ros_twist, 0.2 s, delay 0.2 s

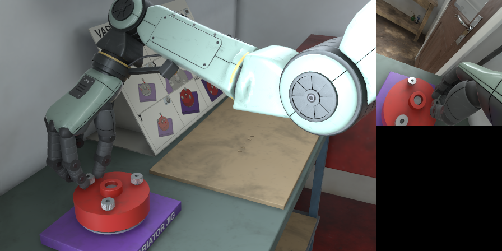R 681 -13 895, 1 0 -100, 34 94 0, 13, tips 20 40 149, 31 72 151, 8 71 150, -13 49 79. Camera 238 451 1278, 44 -79 -43, -88 -48 0

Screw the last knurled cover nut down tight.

twist: {linear: {x: 0.001, y: 0.001, z: 0.002}, angular: {x: 0.00, y: -0.03, z: 0.04}}
gripper: {position: 0.000}
thumb: {thumb_x: 0.007, thumb_y: 0.050, thumb_z: -0.017}
index: {index_x: -0.006, index_y: -0.021, index_z: -0.006}
middle: {middle_x: 0.000, middle_y: -0.022, middle_z: -0.010}
ring: {ring_x: 0.000, ring_y: -0.001, ring_z: -0.012}
